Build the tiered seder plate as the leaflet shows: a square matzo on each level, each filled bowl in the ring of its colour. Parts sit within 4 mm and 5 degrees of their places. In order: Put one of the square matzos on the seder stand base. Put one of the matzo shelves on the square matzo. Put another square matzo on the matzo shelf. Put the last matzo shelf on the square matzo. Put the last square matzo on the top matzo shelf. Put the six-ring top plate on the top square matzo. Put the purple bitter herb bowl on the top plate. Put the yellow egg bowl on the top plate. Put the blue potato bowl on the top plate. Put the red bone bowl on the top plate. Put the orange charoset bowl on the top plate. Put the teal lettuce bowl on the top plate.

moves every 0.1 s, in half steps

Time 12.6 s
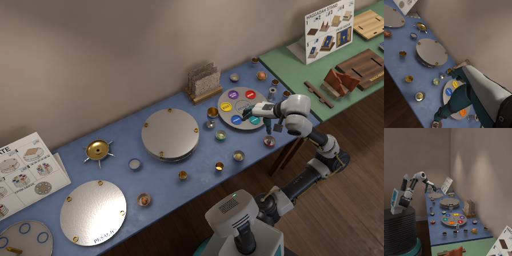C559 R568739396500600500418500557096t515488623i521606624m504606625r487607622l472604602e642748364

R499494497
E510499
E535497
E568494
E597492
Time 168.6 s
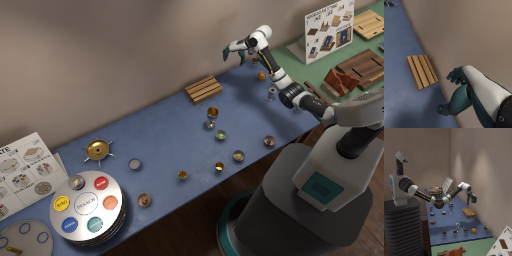C559 R556764511499600499408499538071t515504624i521590626m504590626r487591621l473590609e618751444

B484475453
B487478459
B489482466
B492487474
B495491483
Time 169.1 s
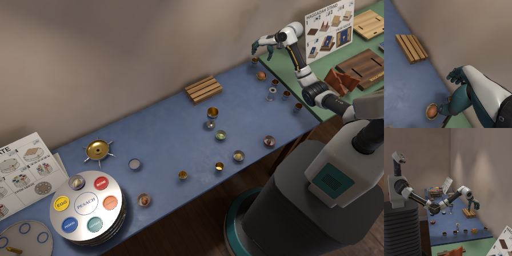C559 R596764523498600499415499552071t515504624i521590626m504590626r487591621l473590609e645751447

B497495491
hold
hold
hold
hold
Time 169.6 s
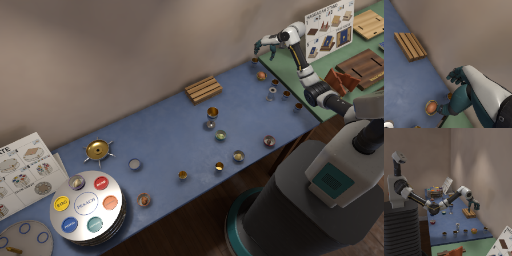C559 R598764524499600500415499553071t515504624i521590626m504590626r487591621l473590609e648751447

hold
hold
hold
hold
R503504499
R505516504
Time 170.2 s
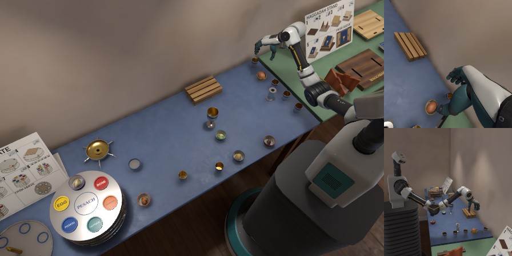C559 R599765524499600500415499553071t515504624i521590626m504590626r487591621l473590609e648751447

R512536508501502498500
R515552513
R518568515500504500500
R520578517500504500500
R520582515503504499500
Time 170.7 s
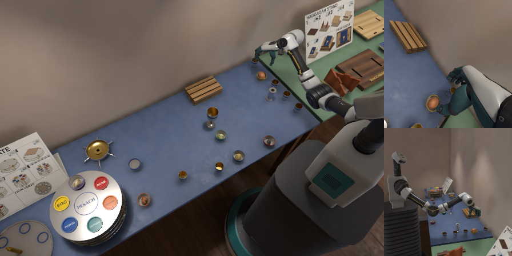C559 R603780528499600499416500555071t515504624i521590626m504590626r487591621l473590609e651754445

R521580513503504499500
R520574509
R519562506503504499500
R513544504
R508526501
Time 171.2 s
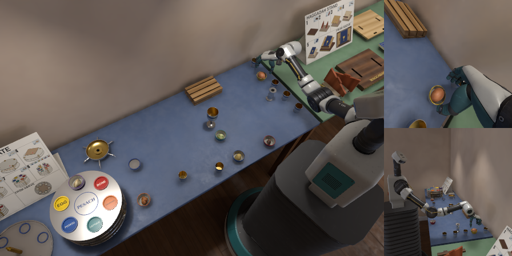C559 R608799531500600500418500557071t515504624i521590626m504590626r487591621l473590609e653757443

R503508499
R501500496500500500500
hold
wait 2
R501504498
R499514496
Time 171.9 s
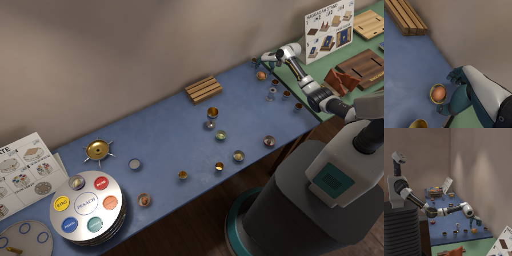C559 R608800531500600500418500557071t515504624i521590626m504590626r487591621l473590609e653757443

R497530495
R497540495
R499542496
R499536497
R499526497
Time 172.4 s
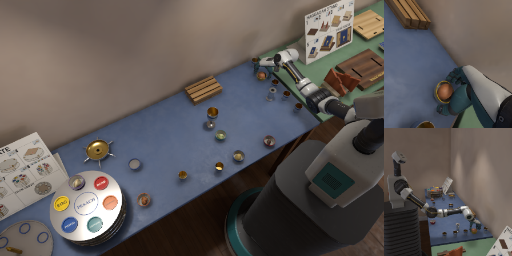C559 R608811531500600500418500557071t515504624i521590626m504590626r487591621l473590609e651758443

R499514496
R501504496
hold
hold
Rt500505500i500496500m500495500r500494500l499496500
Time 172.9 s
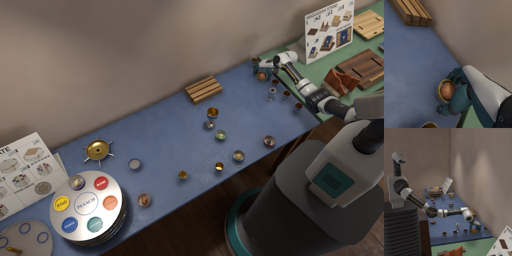C559 R608813531500600500418500557071t515504624i521590626m504590626r487591621l473590609e651758443

Rl499496500
Rt500505500i500496500m500495500r500494500l499497500
Rt500504500i500496500m500495500r500495500l499501499
Rt500504500i500496500m500495500r500495500l499503498
Rt500504500i500495500m500494500r500495500l499503498
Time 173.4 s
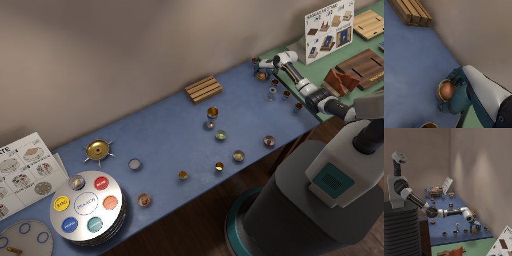C559 R608813531500600500418500557057t515511624i521583626m504582626r487581621l473583611e651758443

Rt500504500i500495500m500494500r500495500l499508498
Rt499499500i500495500m500500499r500495500
Rt500503500i500499500m500499499
Rt500510499i500497499m501497499
Rt501518498i499494499m501495499
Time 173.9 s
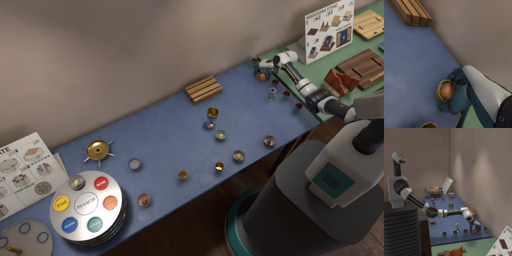C559 R608813531500600500418500557054t515512624i521581625m504580625r487576621l472590609e651758443

Rt501519498i499492499m500494499l500499500
Rt501518498i499490499m500492499r500498500
hold
Rl500498500
hold
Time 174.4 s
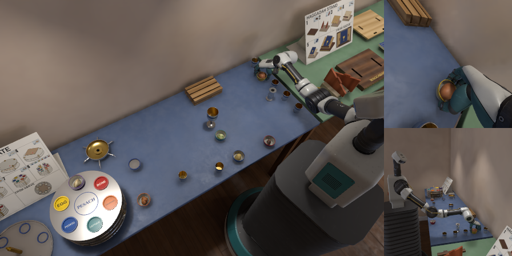C559 R608813531500600500418500557053t516513624i521581625m504580625r487574621l472588609e651758443

hold
R499488497
R499480497499500502500i500490499l500498500
R495466496499498502500
R489454494
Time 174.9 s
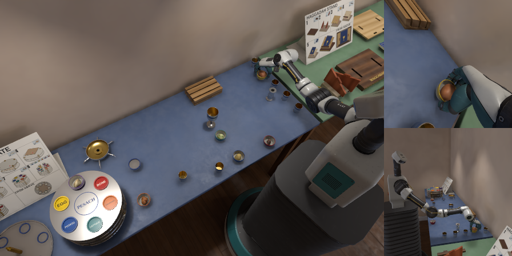C559 R607809531499600500418500557053t516513624i521581625m504580626r487574621l473585609e651758443

R475442494500496500500
R461436491502494501500l500499500
R443436487502492501500
R432438483502490501500
R424436481502488501500l500499500
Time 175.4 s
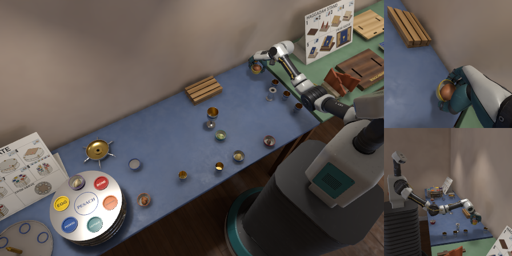C559 R594794529499600501414498551053t516513624i521581625m504580626r487574621l473584609e645755443

R425434479501488503500
R425434477501488503500
R427436473502488501500
R428436469502490501500t500517497l500499500
R429436468502490501500
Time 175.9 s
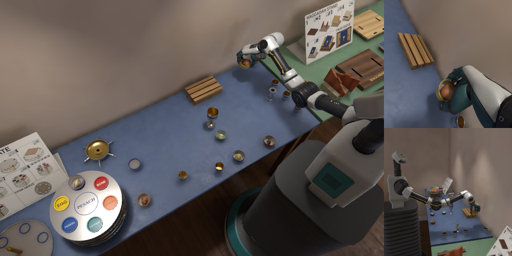C559 R575779523498600502409497542053t516513624i521581625m504580626r487574621l473583609e632748443

R437440468502490501500
R446448471500490500500
R463462477
R476474484500496500500t500517498l500499500
R491486490
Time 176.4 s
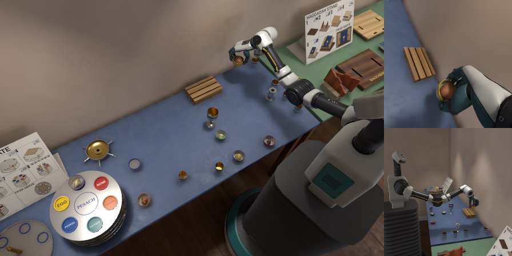C559 R564769518498600502407497536053t515513624i521581625m504580626r487574621l473582609e623742442

hold
hold
hold
B500503500
B500508501
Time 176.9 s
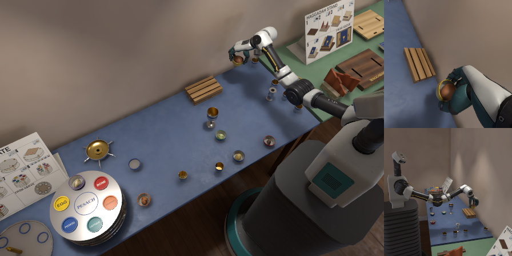C559 R564769518497600502407497536053t515513624i521581625m504580626r487574621l473582609e623742441

B500515502
B500521503
R496494492 B500527503
B500532504
B500537505
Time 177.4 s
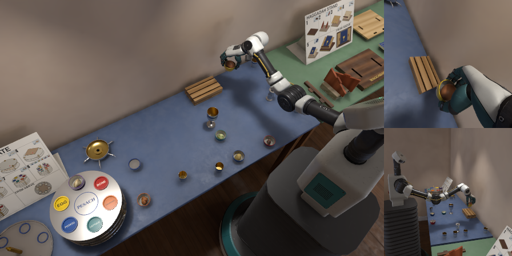C559 R550769507497600502406497535053t515513624i521581625m504580626r487574621l473582609e612742433

B499542506
B499546506
B500551507
B500556507
B499559508
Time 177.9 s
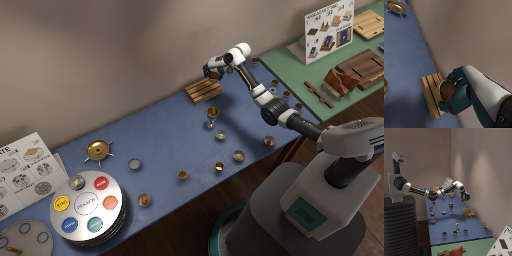C559 R529769488497600502406497533053t515513624i521581625m504580626r487574621l473582609e591742414

B499562508
B500565508
B500569509
B499570509
B499571509
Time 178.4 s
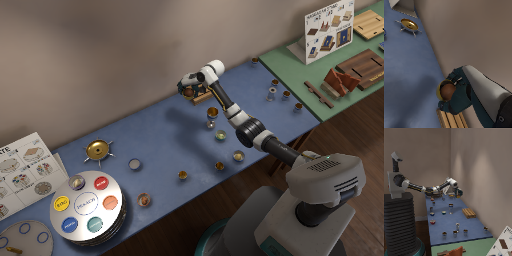C559 R495769456497600502405497530053t515513624i521581625m504580626r487574621l473582609e562742387

B499572510
B499573510
B499572509
B499573509
B499570509
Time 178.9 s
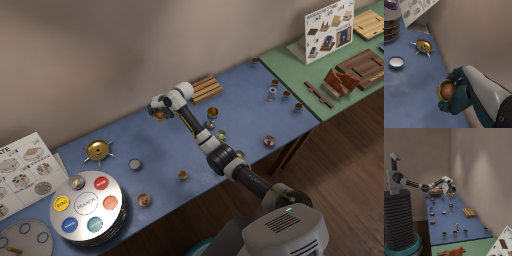C559 R462769423497600502404497526053t515513624i521581625m504580626r487574621l473582609e532742357

B499569509
B499567509
B500565509
B500563508
Rt502517498m500492498l500499500 B499559508
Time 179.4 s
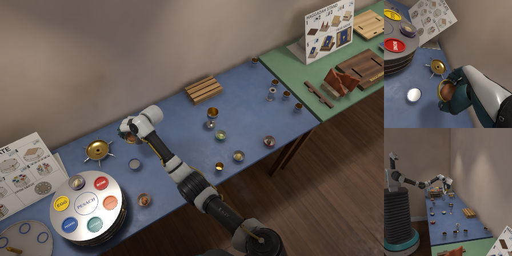C559 R433769393497600502403497523053t515513624i521581625m504580626r487574621l473582609e505742328

B499555507
B500551507
B500547506
B500542505
B500537505
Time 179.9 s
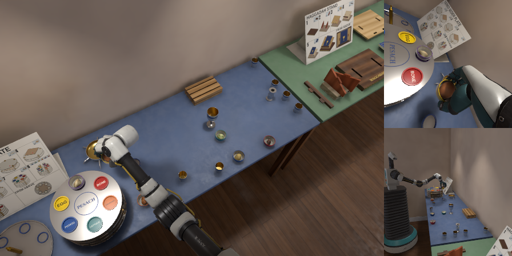C559 R413769370497600502402497521053t517513624i521581625m503580625r487574621l473581609e486742306

Rt499518498l500499500 B499531504
B499525503
B500519502
B500514502
Rl500498500 B500508501
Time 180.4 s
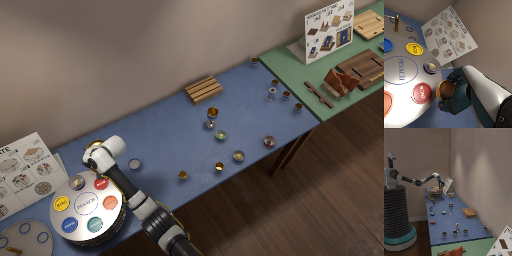C559 R405769360497600502402497520052t515513624i521581625m503580625r487574621l473580609e477742296

hold
hold
hold
hold
Rm501492498l500498500
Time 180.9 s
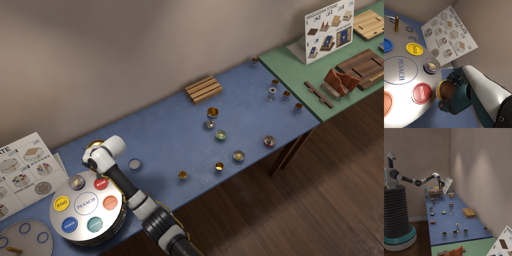C559 R405769360497600502402497520052t515513624i521580625m503580625r487574621l473578609e477742295

hold
hold
hold
hold
R496492491
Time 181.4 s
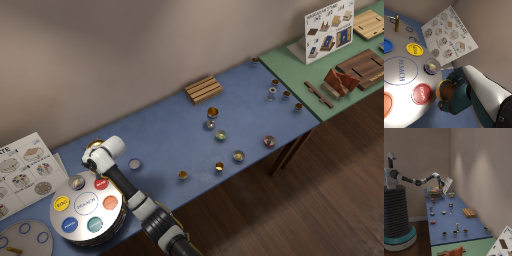C559 R405769360497600502402497520053t515513624i521580625m504580625r487574621l473577609e476742295

R490488485497500501500
R479480475
R470474468496498500500
R459470457495498502500
R454470450495498502500
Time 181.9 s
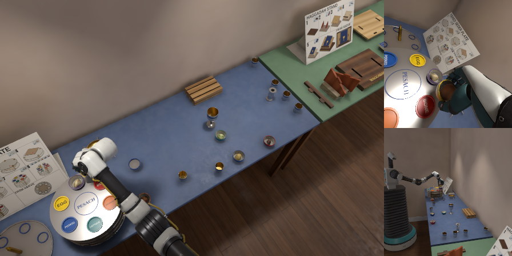C559 R397765352496600498402497519053t515513624i521580625m504580625r487574621l473576609e472739293

R449476443495498502500
R445480438495500502500
R440490435496500498500
R438500434
R438512434504500497500
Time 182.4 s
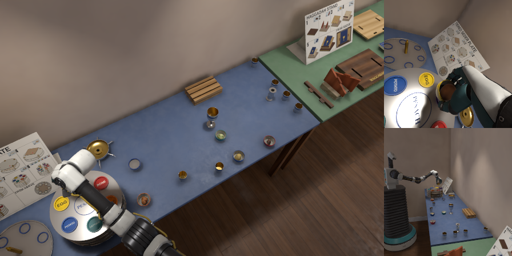C559 R382763337497600495402498518053t515513624i521580625m504580625r487574621l473576609e463735284

R444524440506500497500
R451530448506500497500
R461528458506502497500
R474522468505502498500
R485512478504500500500
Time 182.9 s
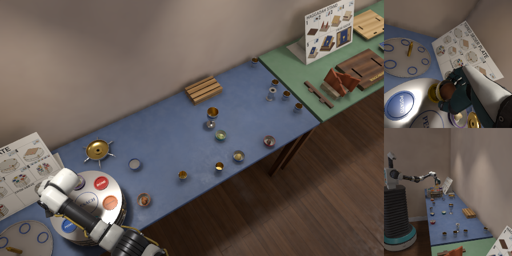C559 R372770326500600500402500519053t515513624i521580625m504580625r487574621l473576609e457733275

R495504488
hold
hold
hold
R501502498
R499510497
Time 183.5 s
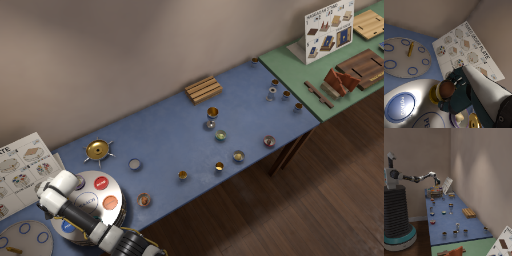C559 R371771326500600500402500519053t515513624i521580625m504580625r487574621l473576609e457734274

R500520496
R500528496501500498500
R502530496
R502522496500500500500
R502514496
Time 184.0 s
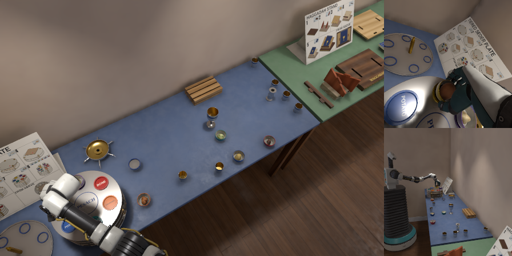C559 R371778326501600500402500519053t515513624i521580625m504580625r487574621l473576609e457735274

R502508496t501513499i500493500m500494499l500499500
R502502496t500505500i500498500m500498500
Rt500499500i500501500m500501500r500501500l500501500
Rt500497500i500503500m500503500r500504500l500504500
Rt500495500i500505500m500505500r500506500l500506500
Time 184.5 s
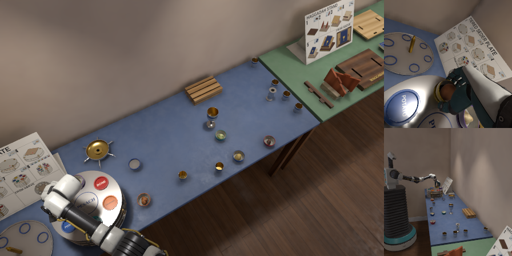C559 R371780326500600500402500519057t515510624i521583625m503582625r487576621l473578609e458735274

Rt500494500i500507500m500507500r500512500l500512500
Rt500496500i500504500m500504500r500510500
Rt500499500i500501500r500507500
hold
hold
R502486496
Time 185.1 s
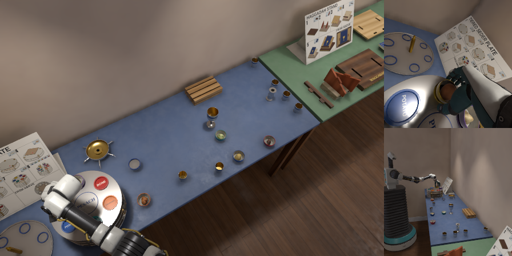C559 R371780326500600500402500519066t515506625i521587625m503587625r487587621l473589609e458735274

R501476498
R504460502500502500500
R510448510500504500500t500497500i500503500m501503500r500504500l500503499
R525444525499508502500
R541448543499512502500r500503500
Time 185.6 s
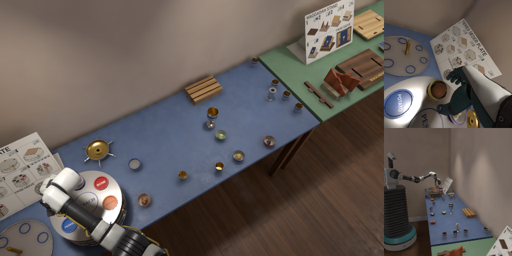C559 R374769330500600500403500523071t515504625i521590626m504590625r487591621l473592608e458735276

R557462558499516502500m500501500
R567474566499520502500
R573486567498520499500
R575496563498520499500
R577508560498522499500
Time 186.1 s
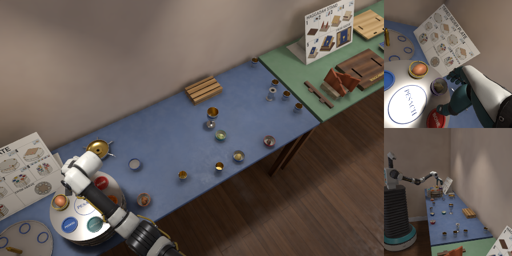C559 R392766347499600499408499539072t515503625i521590625m504590625r487591621l473592608e466741284

R580520555498522499500
R578530549498520499500
R578538545499520497500
R580544541499520497500
R581544540497520496500
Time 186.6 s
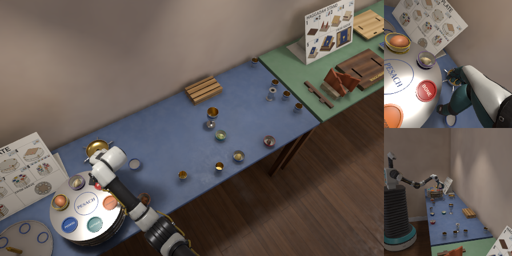C559 R412776360500600497417501556072t515503625i521590625m504590625r487591621l473592608e478752290

R582542538497522496500
R585540537496524498500
R587538536496528498500
R589534537495530497500
R589530537495534497500
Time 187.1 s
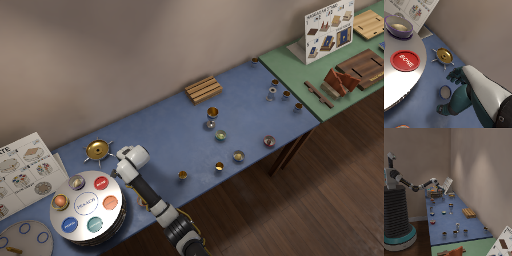C559 R435786370501600493433506574072t515503625i521590625m504590625r487591621l473592608e494760294

R592528536494536499500
R593524535494536499500
R591522534495536497500
R588522534496536498500
R587522533498538499500
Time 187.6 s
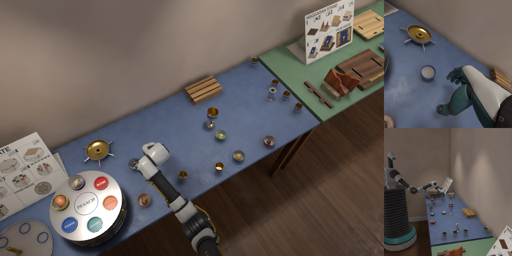C559 R458794380499599488460510591072t515503625i521590625m504590625r487591621l473592608e510763298

R587520533497538501500
R587520533497536501500
R589520533498536499500
R589520528498538499500
R590518526500538500500
